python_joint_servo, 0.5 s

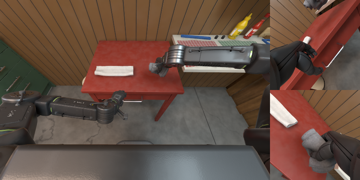R joints 99 46 -109 117 52 -62 77, 526 -133 927, 0 0 -100, 99 12 0, 19, tips 15 31 103, 17 78 107, 3 47 107, -10 60 102, -23 62 92. L joints 57 45 -101 138 -2 -81 85, 384 73 823, 23 -3 -97, -93 29 -23, 41, tips 12 -13 105, 18 -66 105, 3 -66 105, -10 -66 102, -24 -68 91. Torso joints 689. Base. Head 0 57. Camera 124 0 1346, 54 0 -84, 0 -100 0
right.servo_j([1.730, 0.802, -1.910, 2.038, 0.913, -1.087, 1.341])
right.gripper.move(0.019)
right.move_thumb(0.015, 0.031, 0.103)
right.move_index(0.017, 0.078, 0.107)
right.move_middle(0.003, 0.047, 0.107)
right.move_ring(-0.010, 0.060, 0.102)
right.move_little(-0.023, 0.062, 0.092)
left.servo_j([0.996, 0.785, -1.765, 2.402, -0.037, -1.416, 1.490])
left.gripper.move(0.041)
left.move_thumb(0.012, -0.013, 0.105)
left.move_index(0.018, -0.066, 0.105)
left.move_middle(0.003, -0.066, 0.105)
left.move_ring(-0.010, -0.066, 0.102)
left.move_little(-0.024, -0.068, 0.091)
torso.move(0.689)
base.move(0.000, 0.000, 0.000)
head.move(0.002, 0.999)

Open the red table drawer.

right.servo_j([1.738, 0.913, -1.932, 2.179, 0.869, -1.139, 1.404])
right.gripper.move(0.004)
right.move_thumb(0.014, 0.040, 0.100)
right.move_index(0.017, 0.077, 0.108)
right.move_middle(0.003, 0.040, 0.104)
left.servo_j([0.409, 0.590, -1.492, 2.042, -0.777, -1.293, 1.432])
left.gripper.move(0.040)
left.move_ring(-0.010, -0.067, 0.102)
left.move_little(-0.023, -0.068, 0.091)
head.move(0.003, 1.000)
